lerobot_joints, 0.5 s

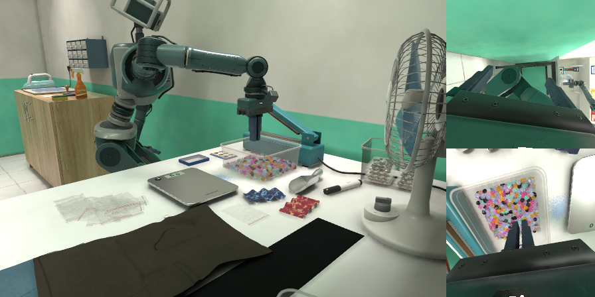R joints -12 100 3 81 -79 82 52, 374 -595 864, 0 0 -100, -86 -50 0, 7. L joints -10 46 -102 45 64 95 58, 78 344 513, 80 -57 -18, -8 -41 91, 110. Torso joints 286. Base. Camera 86 -1528 1103, 19 94 -27, 98 -20 -1
{"right_j1.pos": -12.4, "right_j2.pos": 100.0, "right_j3.pos": 2.9, "right_j4.pos": 81.5, "right_j5.pos": -78.8, "right_j6.pos": 81.8, "right_j7.pos": 51.8, "right_grip.pos": 6, "left_j1.pos": -10.0, "left_j2.pos": 45.8, "left_j3.pos": -102.4, "left_j4.pos": 45.4, "left_j5.pos": 63.7, "left_j6.pos": 95.5, "left_j7.pos": 57.7, "left_grip.pos": 100, "t1.pos": 286.1, "forward.pos": 0.0, "left.pos": 0.0, "turn_left.pos": 0.0}

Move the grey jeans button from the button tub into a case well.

{"right_j1.pos": -18.4, "right_j2.pos": 99.8, "right_j3.pos": 4.2, "right_j4.pos": 81.2, "right_j5.pos": -78.3, "right_j6.pos": 77.2, "right_j7.pos": 51.6, "right_grip.pos": 8, "left_j1.pos": -10.0, "left_j2.pos": 45.8, "left_j3.pos": -102.4, "left_j4.pos": 45.6, "left_j5.pos": 63.7, "left_j6.pos": 95.4, "left_j7.pos": 57.6, "left_grip.pos": 100, "t1.pos": 286.1, "forward.pos": 0.0, "left.pos": 0.0, "turn_left.pos": 0.0}
